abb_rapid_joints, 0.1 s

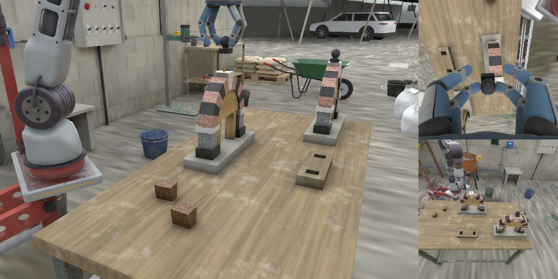R joints 33 12 81 0 87 -150, 723 -276 359, -1 0 -100, -45 89 1, 54, tips 18 -35 146, 18 35 146, -18 21 145, -18 -21 144. Torso joints 346. Base. Camera 174 -1028 423, 52 78 -35, 83 -56 0
MoveAbsJ [33.2,12.0,81.4,-0.2,87.2,-149.8], vmax, fine, tool0;
g_MoveTo 53.6;
Set_thumb [18.2,-35.0,146.3];
Set_index [18.4,34.6,146.3];
Set_middle [-18.4,20.7,144.8];
Set_ring [-18.4,-21.1,144.4];
Set_torso [346.2];
Set_base [0.0,0.0,0.0];

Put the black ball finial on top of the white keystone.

MoveAbsJ [27.8,12.5,81.8,-0.1,86.3,-146.9], vmax, fine, tool0;
g_MoveTo 54.1;
Set_thumb [18.2,-35.2,146.3];
Set_index [18.4,34.9,146.4];
Set_middle [-18.4,4.6,139.0];
Set_ring [-18.4,-5.5,138.6];
Set_base [0.1,0.1,0.0];
